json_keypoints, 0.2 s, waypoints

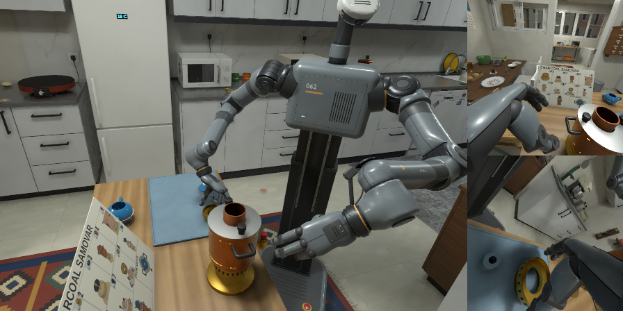R 313 -329 62, 33 0 -94, 3 100 1, 96, tips 17 -13 122, 29 106 123, 6 107 125, -13 40 67. L 663 -7 324, -36 -53 -77, -83 56 0, 60, tips 16 -9 124, 27 -85 125, 6 -86 124, -13 -41 66. Base. Camera 1160 7 781, -84 -27 -47, -33 94 5
{"right": {"points": [273.1, -328.7, 175.4, 311.0, -386.5, 61.5, 314.8, -270.6, 63.0], "thumb": [16.6, -12.9, 121.6], "index": [29.1, 106.1, 123.5], "middle": [5.6, 106.8, 124.7], "ring": [-13.1, 40.0, 67.0]}, "left": {"points": [705.4, 56.9, 416.7, 629.4, 15.7, 324.2, 696.1, -29.1, 324.3], "thumb": [16.2, -8.8, 123.8], "index": [27.1, -85.5, 124.6], "middle": [5.6, -85.8, 124.4], "ring": [-13.2, -40.7, 66.3]}, "base": [0.0, 0.0, 0.000]}

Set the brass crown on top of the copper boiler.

{"right": {"points": [275.4, -329.0, 159.9, 313.8, -387.9, 46.8, 317.8, -272.4, 47.1], "thumb": [16.6, -13.3, 122.4], "index": [28.9, 105.7, 123.7], "middle": [5.6, 107.0, 124.6], "ring": [-13.2, 40.0, 66.2]}, "left": {"points": [705.6, 56.9, 416.7, 629.5, 15.7, 324.2, 696.3, -29.2, 324.3], "thumb": [16.3, -8.9, 123.8], "index": [27.1, -85.3, 124.6], "middle": [5.6, -85.9, 125.1], "ring": [-13.1, -40.6, 65.5]}}
